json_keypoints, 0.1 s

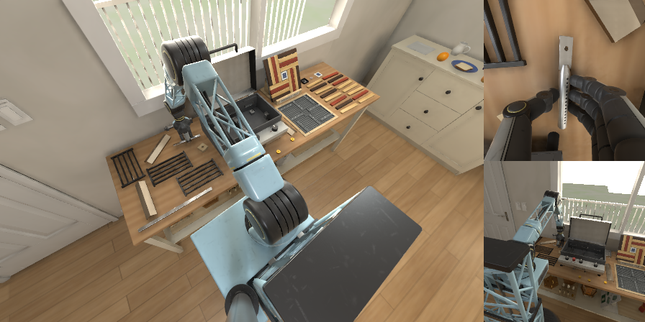R 818 -7 29, 1 1 -100, 98 -18 1, 16, tips 0 -21 176, 30 18 178, 0 18 178, -30 18 178. Base. Camera -5 162 954, 42 -32 -85, -60 -80 0
{"arm": {"points": [816.4, -8.0, 149.4, 800.0, -3.5, 29.3, 835.1, -10.0, 29.6], "thumb": [0.0, -21.2, 175.8], "index": [30.3, 17.5, 178.1], "middle": [0.0, 17.8, 177.7], "ring": [-30.3, 18.2, 178.0]}, "base": [0.0, 0.0, 0.000]}

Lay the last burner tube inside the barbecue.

{"arm": {"points": [793.5, -2.2, 146.7, 804.5, -3.1, 26.8, 824.5, -6.8, 30.4], "thumb": [0.0, -15.9, 174.2], "index": [30.3, 15.4, 177.3], "middle": [0.0, 16.3, 177.1], "ring": [-30.3, 16.3, 177.5]}, "base": [-0.1, 0.0, 0.000]}
